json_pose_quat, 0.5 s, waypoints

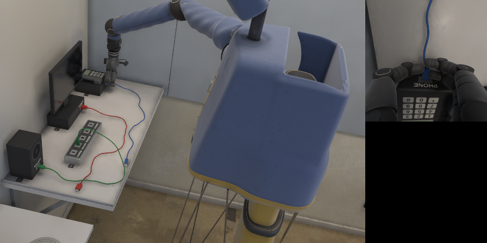R 799 -749 32, -1 9 -100, -16 98 9, 3, tips 0 -15 159, 15 5 158, -15 15 162. Base. Camera 26 1228 1289, 14 -81 -57, -96 -25 13
{"arm": {"position": [0.799, -0.749, 0.032], "rotation": [0.001, 0.081, -0.996, -0.043], "gripper": 0.003, "thumb": [0.000, -0.015, 0.159], "index": [0.015, 0.005, 0.158], "middle": [-0.015, 0.015, 0.162]}, "base": [0.000, 0.000, 0.000]}

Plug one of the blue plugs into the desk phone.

{"arm": {"position": [0.805, -0.749, 0.032], "rotation": [0.002, 0.080, -0.996, -0.045], "gripper": 0.000, "thumb": [0.000, 0.007, 0.143], "index": [0.015, -0.010, 0.149], "middle": [-0.015, -0.008, 0.148]}, "base": [0.000, 0.000, -0.001]}
